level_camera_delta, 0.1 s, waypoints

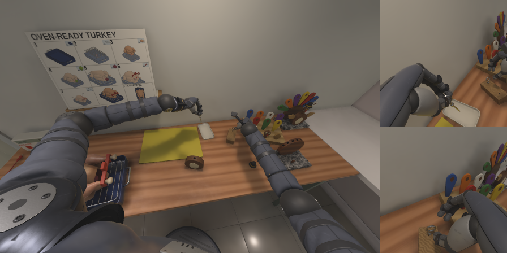R 304 576 564, -19 87 46, 73 -18 65, 28, tips 15 25 124, 24 68 125, 7 68 125, -10 41 66, -21 39 59. L 48 440 529, 46 88 8, -43 30 -85, 0, tips 15 -43 124, 24 -53 125, 7 -53 125, -10 -43 56, -22 -42 50. Base. Camera 1533, 0 72 70, 100 0 0

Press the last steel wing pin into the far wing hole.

R501499499500500500499t500500500i499499500m499499500r500500500l501500499 L460464483507505495500t502487494i498505497m499507496r500500500l501500500 B500500500
